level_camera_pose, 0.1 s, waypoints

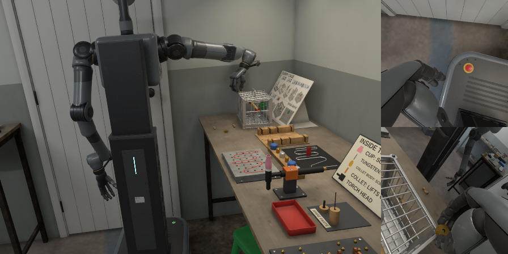R 272 426 1918, 1 100 -1, -89 0 -46, 15, tips 15 31 123, 25 62 124, 6 63 124, -13 40 61. L -508 900 1575, 64 65 -40, 47 -75 -47, 96, tips 17 13 122, 29 -106 123, 6 -107 125, -18 -107 121. Base. Camera 1440, -2 32 95, 100 7 0
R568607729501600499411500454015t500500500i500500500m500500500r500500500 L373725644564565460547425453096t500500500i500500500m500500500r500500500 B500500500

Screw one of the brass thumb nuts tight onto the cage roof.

R568606730500600500400500491001t506530488i499485494m500487494r500501497
